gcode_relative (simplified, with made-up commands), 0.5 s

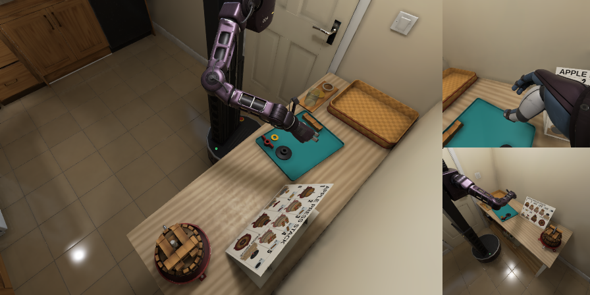R 517 -300 293, 14 64 -75, 97 -24 -2, 41, tips 12 13 104, 20 66 106, 5 66 105, -8 33 56, -18 33 50. Base. Camera 561 -950 1066, -32 42 -85, 81 58 -2

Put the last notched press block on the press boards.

G91 G1 X-0.6 Y0.5 Z-53.0 A0.0 B0.0 C0.0 S41.1
